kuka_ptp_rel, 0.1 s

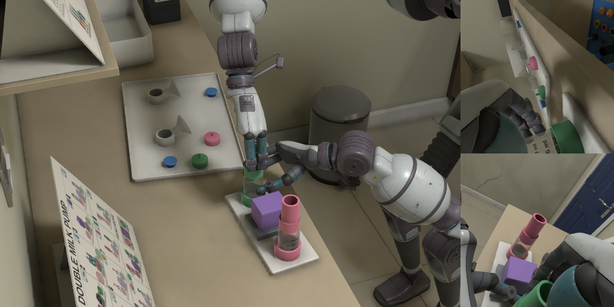R joints 146 35 -132 108 119 -23 -14, 697 -28 151, -1 3 -100, 43 90 2, 32, tips 21 32 153, 34 83 155, 9 84 154. L joints 39 17 -27 124 31 -51 -81, 688 -28 73, 92 -8 -37, 9 100 -1, 41, tips 21 -26 153, 34 -88 155, 9 -88 154. Torso joints 437. Base. Camera 1371 1058 1213, -38 -67 -64, -87 50 -1

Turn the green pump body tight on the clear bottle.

R: GRIP(34.2)
R: SET_thumb({thumb_x -0.1, thumb_y -1.4, thumb_z -0.1})
R: SET_index({index_x 0.0, index_y 1.4, index_z 0.0})
R: SET_middle({middle_x 0.0, middle_y 1.3, middle_z -0.1})
L: GRIP(26.4)
